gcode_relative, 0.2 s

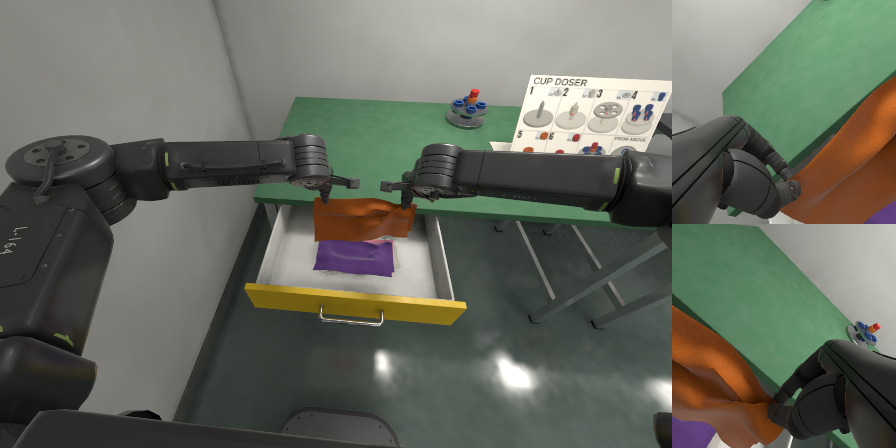R 564 -113 1003, 0 0 -100, 100 0 0, 0, tips 13 35 103, 13 48 105, 6 38 53, -8 36 47, -18 35 43. L 565 72 1005, 0 0 -100, -100 1 0, 0, tips 13 -34 103, 14 -46 104, 6 -38 52, -8 -36 47, -18 -35 43. Base. Head 5 50. Camera 126 9 1439, 64 5 -77, 9 -100 0

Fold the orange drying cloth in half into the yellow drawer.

T1 G91 G1 X1.8 Y-1.1 Z-1.1
T2 G91 G1 X1.8 Y-1.1 Z-0.9
M100 (base) 0.4 -0.2 0.0
